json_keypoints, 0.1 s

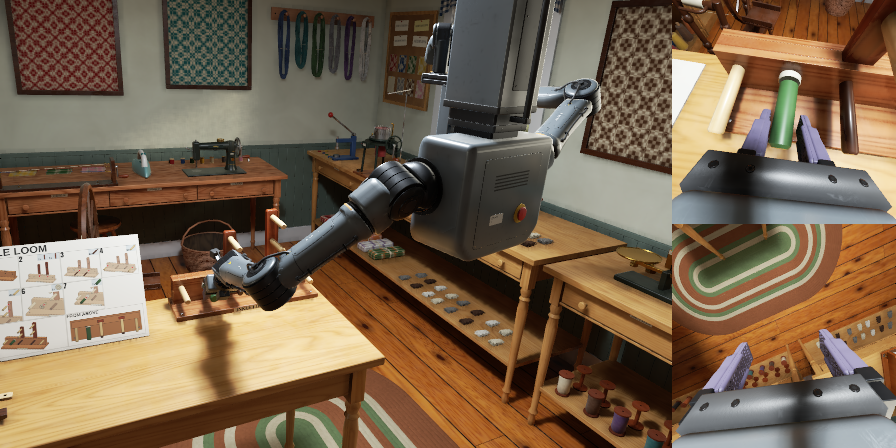R 383 -508 430, 14 6 -99, 91 -41 10, 94. L 637 389 72, 72 -7 -69, -18 -98 -10, 38. Base. Camera -722 1050 836, 72 -61 -33, -63 -78 6
{"right": {"points": [366.3, -514.6, 548.7, 331.4, -484.5, 424.1, 434.6, -531.4, 435.9]}, "left": {"points": [550.2, 396.8, 154.1, 631.6, 360.3, 68.7, 642.2, 416.8, 74.3]}, "base": [0.0, 0.0, 0.000]}

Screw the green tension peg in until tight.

{"right": {"points": [366.5, -514.5, 548.7, 331.6, -484.5, 424.1, 434.8, -531.4, 436.0]}, "left": {"points": [537.6, 402.5, 139.5, 629.6, 361.3, 68.3, 640.3, 417.9, 72.8]}}
